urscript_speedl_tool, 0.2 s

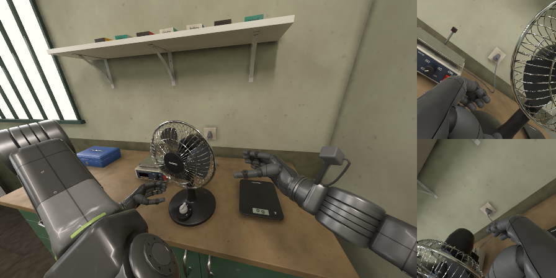R 91 219 347, -90 11 42, 42 -2 91, 96, tips 15 -11 123, 21 104 125, 4 104 125, -13 105 121, -28 103 103. L -205 405 445, 97 16 19, 16 17 -97, 52, tips 15 -14 125, 21 -80 125, 4 -80 125, -12 -81 122, -28 -83 109. Camera 505, -2 37 93, 100 4 0

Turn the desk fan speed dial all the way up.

speedl(in_tool([-0.004, 0.010, -0.003, 0.00, 0.00, 0.00]), a=5) # right
rq_move(0) # right
set_thumb([0.000, 0.000, 0.000]) # right
set_index([0.000, 0.000, 0.000]) # right
set_middle([0.000, 0.000, 0.000]) # right
set_ring([0.000, 0.000, 0.000]) # right
set_little([0.000, 0.000, 0.000]) # right
speedl(in_tool([0.001, 0.000, 0.008, 0.00, 0.00, 0.00]), a=5) # left
rq_move(117) # left
set_thumb([0.000, 0.000, 0.000]) # left
set_index([0.000, 0.000, 0.000]) # left
set_middle([0.000, 0.000, 0.000]) # left
set_ring([0.000, 0.000, 0.000]) # left
set_little([0.000, 0.000, 0.000]) # left
